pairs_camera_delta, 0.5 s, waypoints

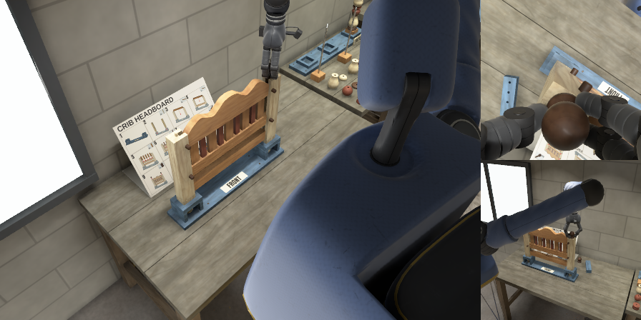R 109 -308 1333, 0 68 73, -25 71 -66, 23, tips 0 -22 176, 15 23 177, -15 23 177. Base. Camera 1889, 1 -68 -74

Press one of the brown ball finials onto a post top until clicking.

position x=+0 y=+0 z=+1 grip=-15 thumb thumb_x=+0 thumb_y=+25 thumb_z=-11 index index_x=+0 index_y=-22 index_z=-9 middle middle_x=+0 middle_y=-19 middle_z=-7 | base forward=+0 left=+0 turn_left=+0.0
